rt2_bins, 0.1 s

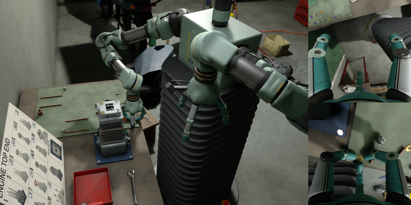R 322 -146 0, 0 0 -100, -51 -86 0, 19, tips 0 -17 133, 15 9 133, -15 9 133. L 339 302 386, 0 0 -100, 0 -100 0, 142, tips 0 82 147, 71 -41 147, -71 -41 147. Base. Camera 790 778 971, -41 -66 -63, -86 51 3

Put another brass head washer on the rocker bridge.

0 128 128 128 128 128 128 237 128 129 128 126 126 128 130 127 128 128 128 128 128 128 128 0 128 128 128 128 128 128 128 128 128 128 128 128
